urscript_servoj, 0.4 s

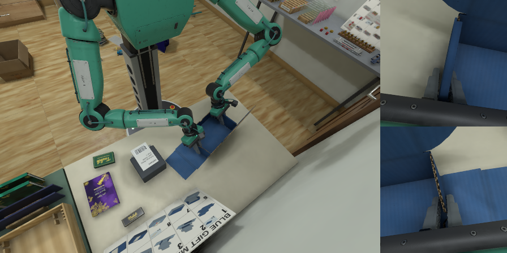R joints 22 22 -56 100 6 -71 49, 551 -66 821, 54 10 -84, 18 -98 0, 12. L joints 61 34 -109 108 26 -78 107, 495 156 821, 44 17 -88, 23 -97 -7, 15. Torso joints 772. Base. Camera 749 -364 1613, -36 37 -86, 61 79 9
servoj([0.3840, 0.3917, -0.9808, 1.7489, 0.1121, -1.2340, 0.8465]) # right
rq_move(228) # right
servoj([1.0619, 0.5854, -1.9065, 1.8878, 0.4455, -1.3607, 1.8711]) # left
rq_move(221) # left
set_torso([0.772])
set_base([0.000, 0.000, 0.0000])

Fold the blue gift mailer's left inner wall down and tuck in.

servoj([0.3772, 0.3985, -0.9798, 1.7715, 0.1001, -1.2386, 0.8529]) # right
servoj([1.0494, 0.5747, -1.9203, 1.8803, 0.3985, -1.3827, 1.8922]) # left
rq_move(186) # left
set_torso([0.771])
set_base([0.000, 0.000, -0.0002])
